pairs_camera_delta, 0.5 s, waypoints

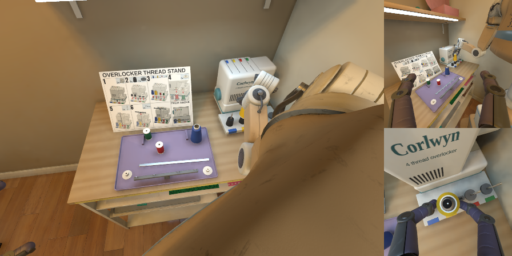R 266 -111 806, 9 16 98, 98 13 -11, 38, tips 0 -28 146, 0 27 146. L -321 155 301, 65 -50 57, 75 53 -40, 126, tips 0 75 146, 0 -74 147. Base. Head -48 52. Camera 725, 0 -62 -79

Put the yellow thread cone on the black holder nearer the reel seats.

R: position x=-1 y=+28 z=+35 rotation rx=+0.1 ry=+0.1 rz=-0.1 grip=-15 thumb thumb_x=+0 thumb_y=+12 thumb_z=-3 index index_x=+0 index_y=-18 index_z=-5 | L: position x=+0 y=+0 z=+0 rotation rx=+0.1 ry=+0.0 rz=+0.0 | base forward=+0 left=+0 turn_left=+0.0
